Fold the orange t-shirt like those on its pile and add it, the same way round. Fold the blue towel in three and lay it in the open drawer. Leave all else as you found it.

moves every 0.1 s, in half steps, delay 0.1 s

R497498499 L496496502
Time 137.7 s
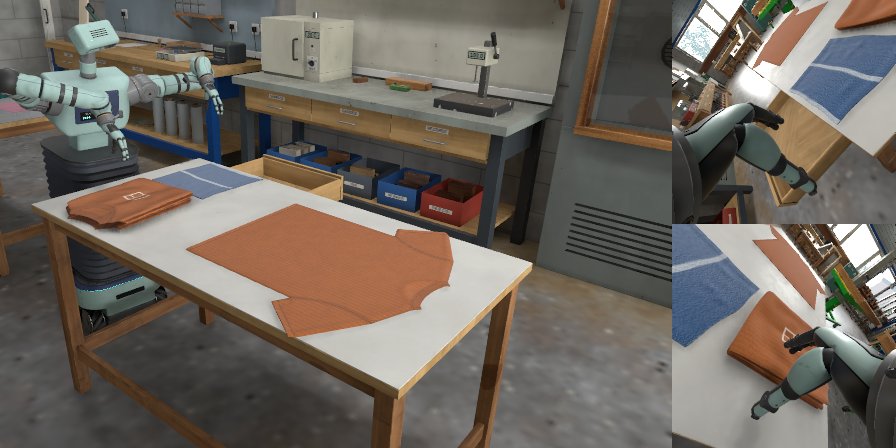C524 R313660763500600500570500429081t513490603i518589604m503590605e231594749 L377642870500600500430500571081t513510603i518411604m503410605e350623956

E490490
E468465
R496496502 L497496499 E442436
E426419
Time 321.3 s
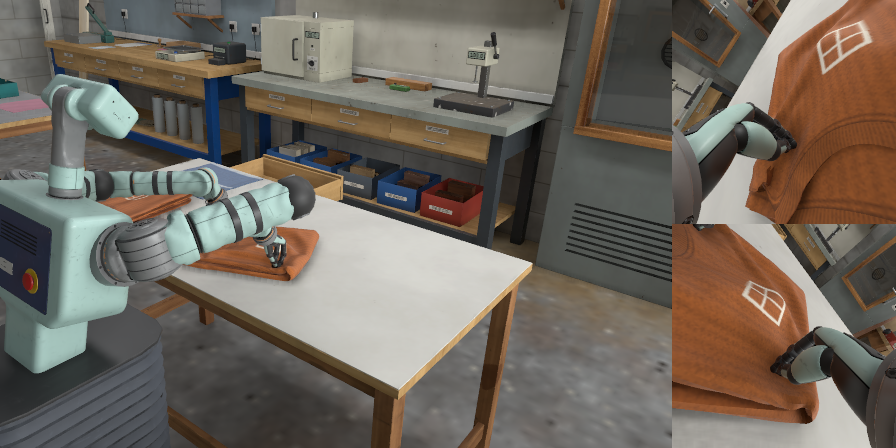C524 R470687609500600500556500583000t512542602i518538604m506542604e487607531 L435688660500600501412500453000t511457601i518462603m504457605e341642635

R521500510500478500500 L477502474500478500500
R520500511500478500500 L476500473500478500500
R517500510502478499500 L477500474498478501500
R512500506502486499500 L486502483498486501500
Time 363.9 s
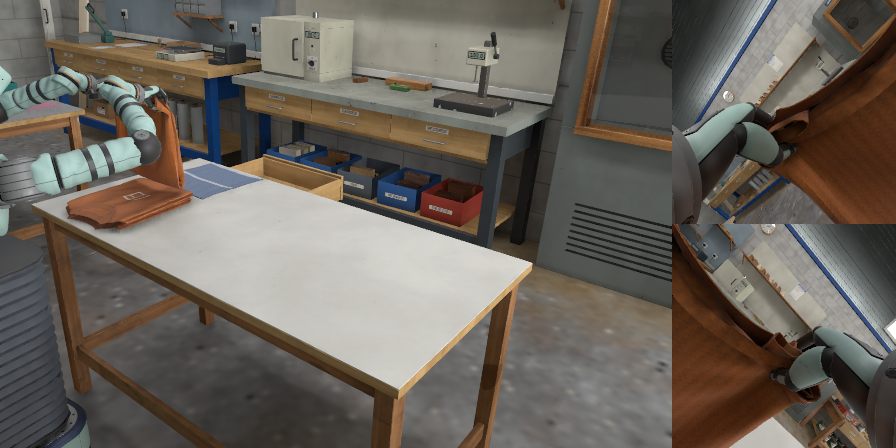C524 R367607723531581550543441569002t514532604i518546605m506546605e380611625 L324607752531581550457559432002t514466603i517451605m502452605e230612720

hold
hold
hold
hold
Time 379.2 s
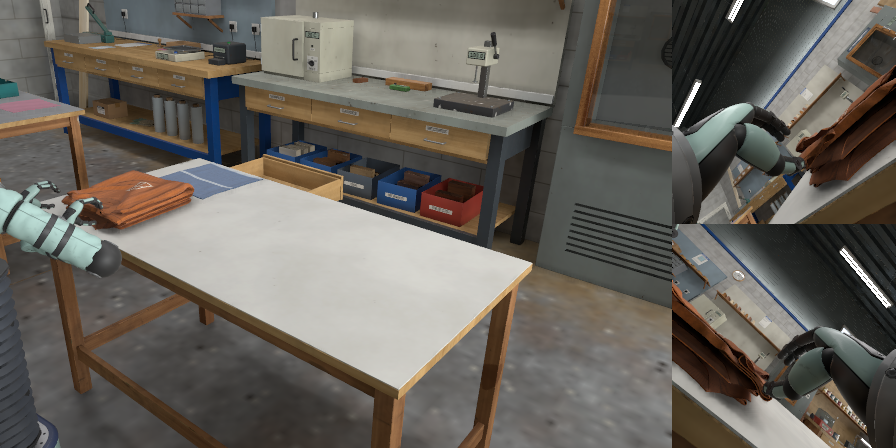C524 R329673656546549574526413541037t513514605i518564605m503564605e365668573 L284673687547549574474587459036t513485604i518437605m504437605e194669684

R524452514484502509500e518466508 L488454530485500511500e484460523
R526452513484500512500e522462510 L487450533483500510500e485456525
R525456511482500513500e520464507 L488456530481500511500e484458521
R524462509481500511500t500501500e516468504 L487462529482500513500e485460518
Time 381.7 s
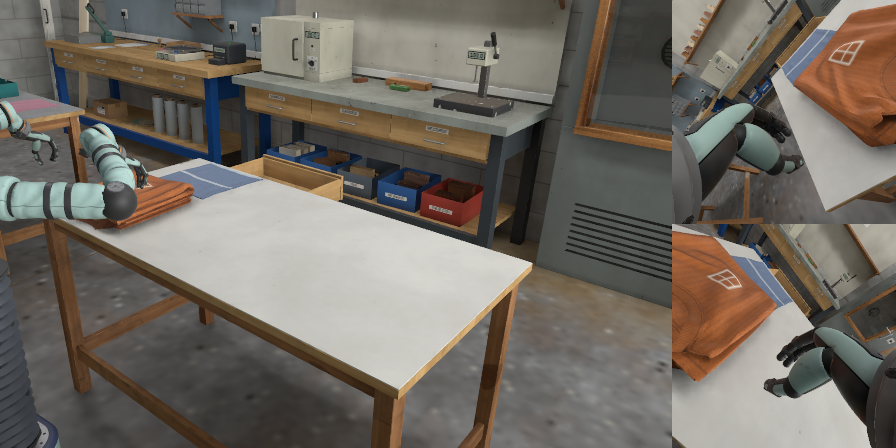C524 R359651658504600506553493585030t513518605i518561605m503560605e379628572 L269652716504600506446507416030t513482604i518439606m504440605e181627696

B499506495
B499512490
B499519485
B499527480
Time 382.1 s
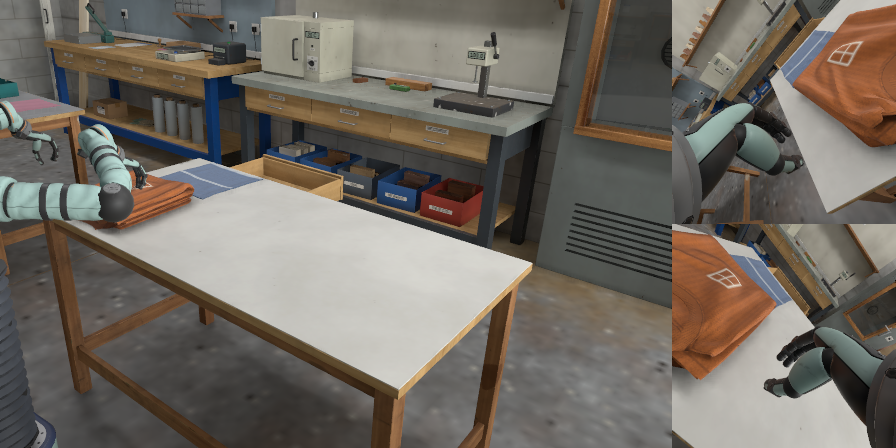C524 R359652657504600506555493583030t513518605i518561605m503560605e377628571 L269651716504600506445507417030t513482604i518439606m504440605e181627698

R495496503 L492498503 B499533475
B499538470
B499544465
B499550461
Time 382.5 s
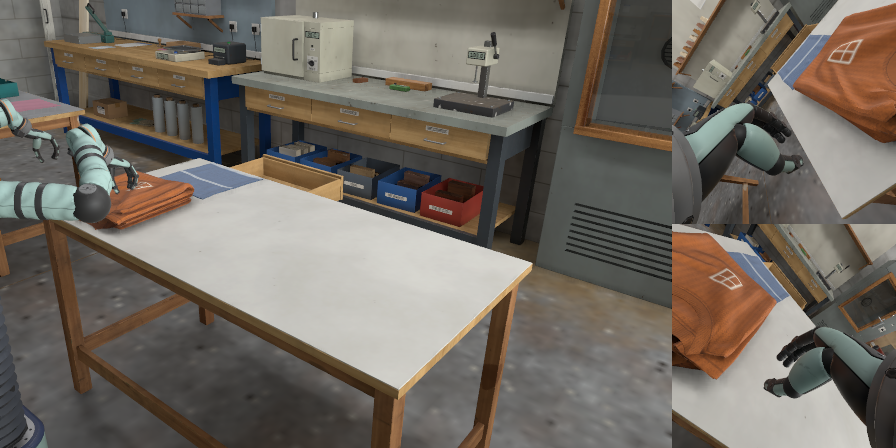C524 R352652656504600505561493579030t513518605i518561605m503560605e364628568 L267651722505600506438507422030t513482604i518439606m504440605e178627710

B499554458
B498558455
B498562452
B499566449
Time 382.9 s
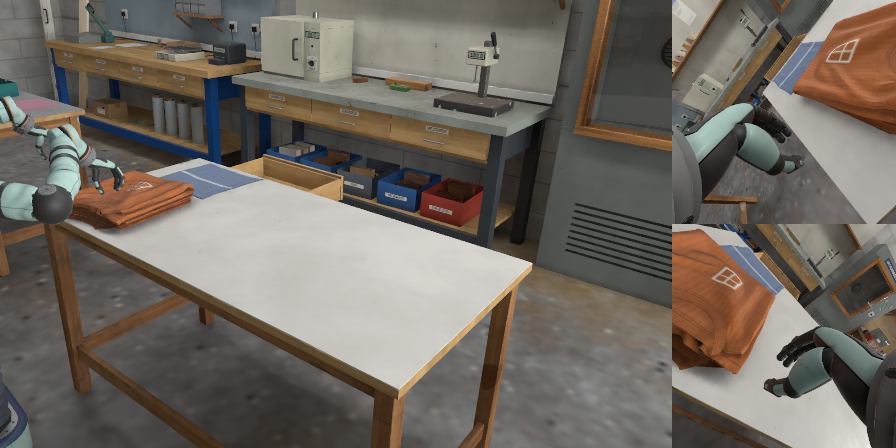C524 R341652653505600505571493570030t513518605i518561605m503560605e343628565 L266651730505600505428507431030t513482604i518439606m504440605e177627729

B500568447
B500569446
B499571445
B499572444
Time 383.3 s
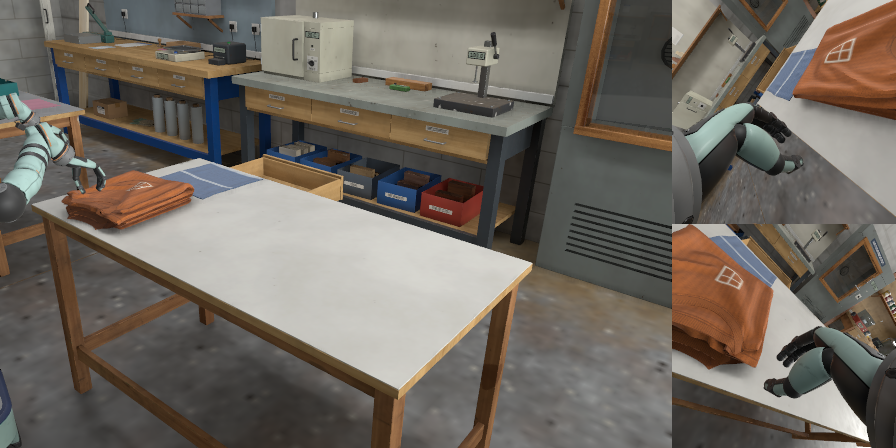C524 R328652653506600504582493557030t513518605i518561605m503560605e316628565 L267652741506600504418507443030t513482604i518439606m504440605e178627754

B499571444
B499570445
L501498498 B499569446
B499567448
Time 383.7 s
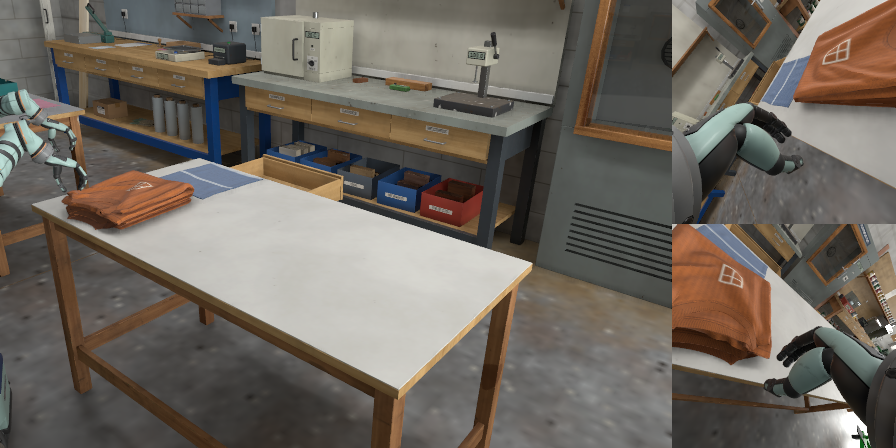C524 R314651654507600503590493542030t513518605i518561605m503560605e287628569 L269651751507600503409507458030t513482604i518439606m504440605e184627779

B499565450
B499562452
B499557455
B499553459
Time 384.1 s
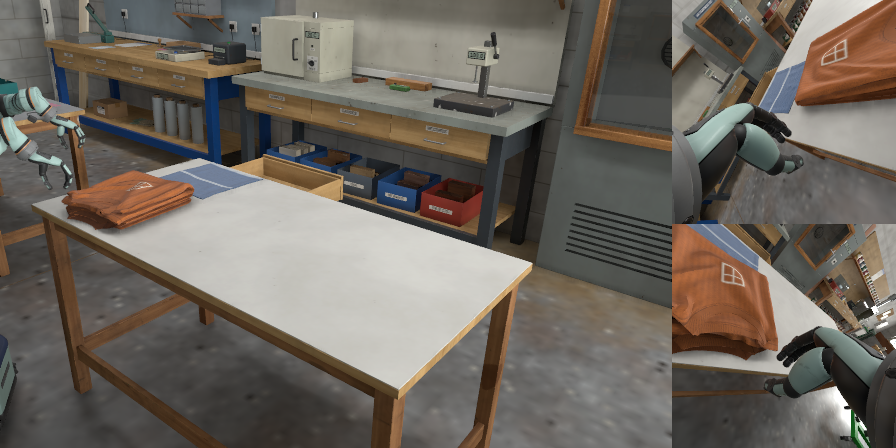C524 R302651657507600502596493528030t513518605i518561605m503560605e262628578 L272652761507600502404507473030t513482604i518439606m504440605e193627801

B499548463
B499543466
B499537471
B499531476
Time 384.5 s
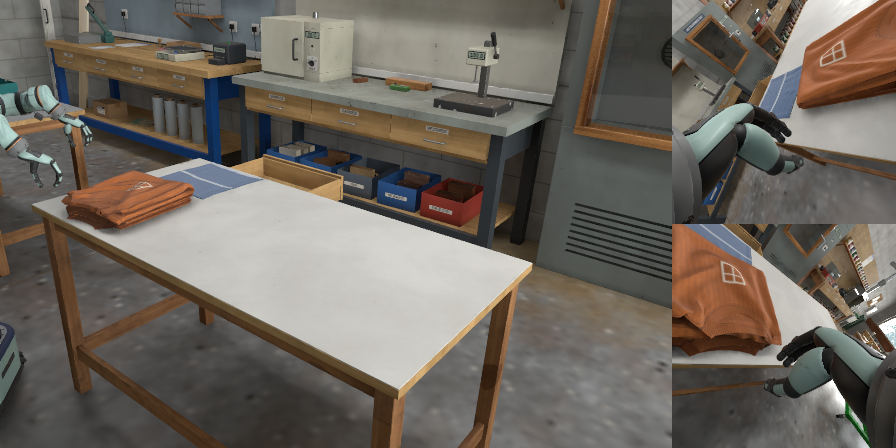C524 R294651661507600501598493517030t513518605i518561605m503560605e245628587 L276652767507600501402507484030t513482604i518439606m504440605e202627817

B499525481
B499519486
B499512491
B500505496
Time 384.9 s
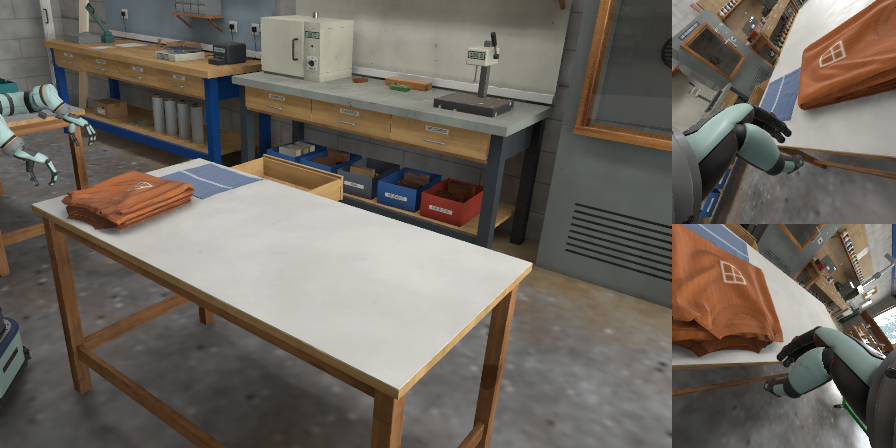C524 R290651663507600500599493512030t513518605i518561605m503560605e236628593 L278652770507600500401507489030t513482604i518439606m504440605e207627825

B501503498
B502506496
B504511494
B506516491
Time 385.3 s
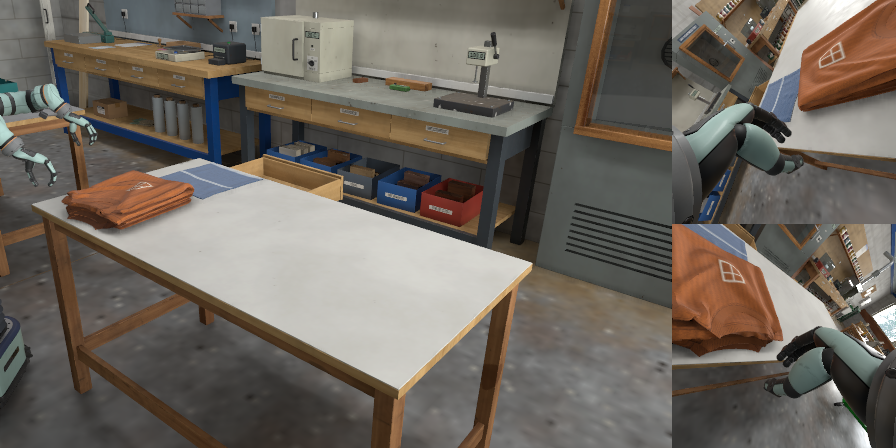C524 R290652663507600501599493511030t513518605i518561605m503560605e234628594 L279651770507600501401507490030t513482604i518439606m504440605e209627827

B508521488
B510526486
B511531483
B513536481
